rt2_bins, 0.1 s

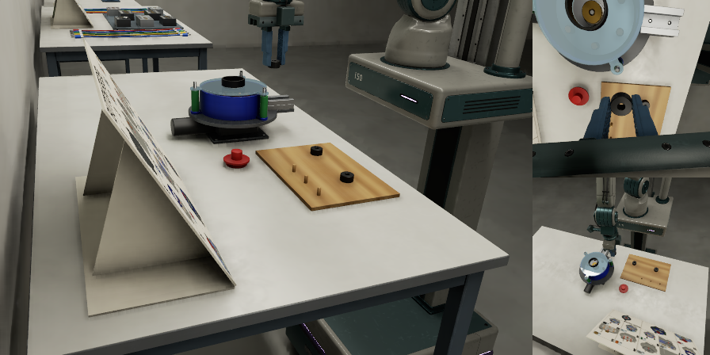R 429 -20 201, 0 0 -100, -99 -14 0, 25. Base. Camera 897 981 431, -38 -82 -42, -92 40 4

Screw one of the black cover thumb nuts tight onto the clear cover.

0 128 127 128 128 128 140 255 128 128 128
